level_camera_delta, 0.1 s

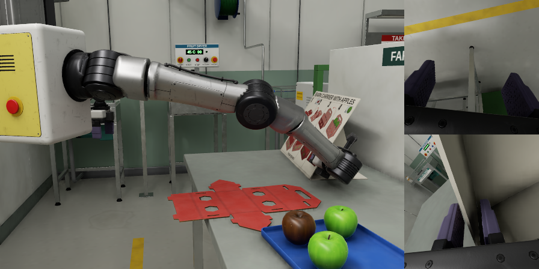R 380 294 1118, -8 12 99, 87 50 1, 26. L -426 257 1469, 0 100 0, 23 0 97, 94. Base. Camera 1209, 0 18 98, 100 2 0

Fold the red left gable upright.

R502497478 L500500500 B500500500
